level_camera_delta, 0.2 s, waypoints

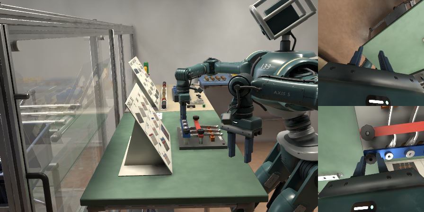R 106 411 1437, -1 100 -1, 10 -1 -100, 31. L 223 358 818, 0 100 0, -61 0 79, 46. Base. Camera 493, -1 24 97, 100 4 0

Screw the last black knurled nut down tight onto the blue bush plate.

R502500498499561499469 L500500500 B500500500
